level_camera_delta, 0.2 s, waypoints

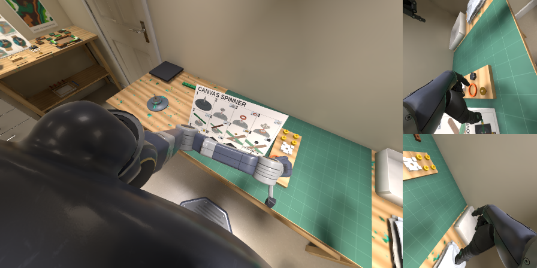R 614 404 57, 38 91 -17, 41 0 91, 72, tips 15 -12 123, 15 105 124, 6 44 75, -10 40 66, -21 39 60. L 304 576 189, 2 90 43, -100 0 6, 49, tips 14 -3 125, 15 -90 126, 6 -44 75, -10 -40 66, -21 -39 60. Base. Head 34 57. Camera 677, 0 84 54, 100 0 0

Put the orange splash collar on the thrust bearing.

R500500500500500500501t500500500i500500500m500500500r500499500l500500500 L519508516500500499501t500500500i500500500m500500500r500500499l500500500 B500500500
